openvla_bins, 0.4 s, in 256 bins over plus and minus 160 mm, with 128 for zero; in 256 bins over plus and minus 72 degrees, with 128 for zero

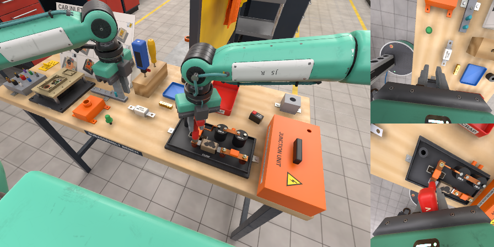R 33 8 545, 1 64 77, 97 -18 14, 21. L -195 -99 571, 0 64 77, 38 -71 59, 18. Base. Camera 546, 0 -64 -77

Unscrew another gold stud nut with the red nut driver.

128 122 121 128 114 111 0 128 128 128 128 128 128 43 128 128 128
